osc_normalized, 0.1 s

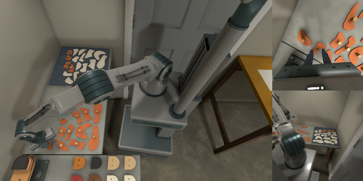R 558 373 831, 0 0 -100, -69 -73 0, 28. Base. Camera 159 539 1687, -1 -55 -84, -99 -11 8

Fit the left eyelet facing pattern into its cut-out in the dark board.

[0.002, 0.000, -0.008, 0.000, 0.000, 0.000, 0.48, 0.000, 0.000, 0.000]
